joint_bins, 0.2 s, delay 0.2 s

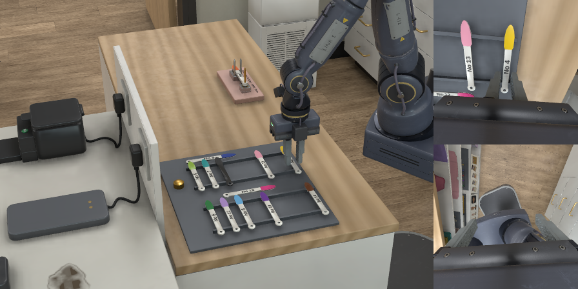R joints -30 -13 4 114 -16 90 53, 251 -169 281, 0 0 -100, -31 -95 0, 110. L joints 29 3 -30 128 -16 33 -80, 196 450 35, 0 0 -100, -55 -84 0, 18. Torso joints 495. Base. Camera -666 1672 1000, 57 -63 -53, -75 -66 -2

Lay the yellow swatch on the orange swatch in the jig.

128 128 128 128 128 128 128 255 128 129 128 128 128 128 127 19 128 128 128 128
